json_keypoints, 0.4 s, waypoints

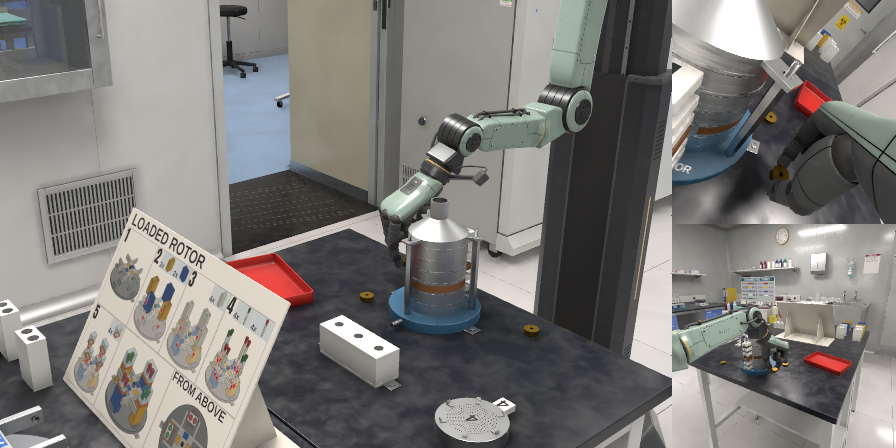R 576 -90 53, 0 1 -100, 91 -41 -1, 8, tips 21 38 148, 21 76 150, 8 54 76, -13 51 68. Base. Camera 1818 794 749, -70 -60 -38, -65 76 0
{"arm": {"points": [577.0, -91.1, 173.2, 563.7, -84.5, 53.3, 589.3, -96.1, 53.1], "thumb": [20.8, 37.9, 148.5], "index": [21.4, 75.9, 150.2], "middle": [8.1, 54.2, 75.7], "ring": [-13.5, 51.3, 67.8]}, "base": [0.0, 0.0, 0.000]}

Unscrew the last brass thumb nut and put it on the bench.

{"arm": {"points": [576.1, -88.6, 142.0, 567.3, -84.3, 22.0, 585.4, -92.8, 22.0], "thumb": [23.3, 57.0, 142.4], "index": [24.2, 56.5, 144.0], "middle": [8.1, 53.8, 75.9], "ring": [-13.4, 50.5, 68.3]}, "base": [-0.1, 0.0, 0.000]}
